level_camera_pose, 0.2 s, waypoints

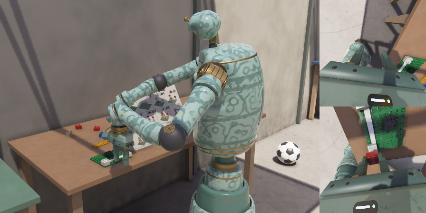R -165 609 1497, 1 100 0, -70 1 72, 31. L -162 580 1226, 0 100 -1, -70 0 72, 51. Base. Camera 692, 0 28 96, 100 1 0
R459652624501600500430501572031 L459645557500600499430500572051 B500500500

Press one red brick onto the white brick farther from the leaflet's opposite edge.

R459657624501600500430501572021
